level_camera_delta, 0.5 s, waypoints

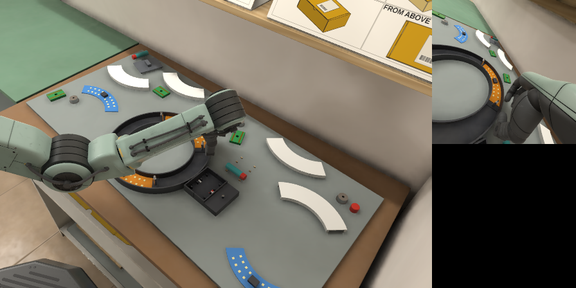R 15 681 659, -1 100 1, -4 -1 100, 16, tips 22 32 128, 23 81 131, 8 53 89, -14 48 79. Base. Camera 1510, 4 72 69, 100 -5 0

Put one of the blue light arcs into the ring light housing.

R537500420499561500501t500500500i500500500m500500500r500500500 B500500500
